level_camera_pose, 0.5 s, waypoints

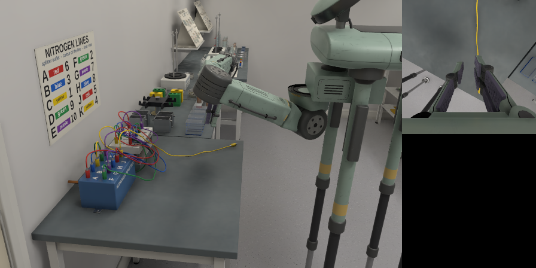R 49 527 1400, -22 97 -9, -42 -1 91, 22. Base. Camera 1443, 0 38 92, 100 -1 0
R512632600478597491458499591022 B500500500

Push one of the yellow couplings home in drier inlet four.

R535641622493600496443499582022
